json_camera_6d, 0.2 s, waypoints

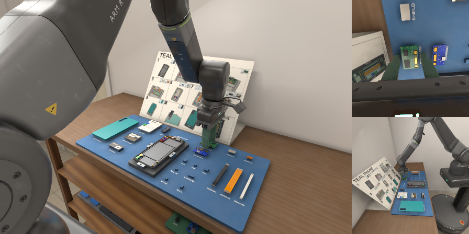R 111 79 667, -1 90 43, -56 35 -75, 42. Camera 384, 1 -90 -43
{"arm": {"position": [0.111, 0.079, 0.667], "rotation": [0.827, 0.252, -0.503, -0.562, 0.347, -0.751], "gripper": 0.042}}

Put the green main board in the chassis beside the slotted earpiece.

{"arm": {"position": [0.110, 0.079, 0.666], "rotation": [0.827, 0.252, -0.503, -0.562, 0.347, -0.751], "gripper": 0.028}}
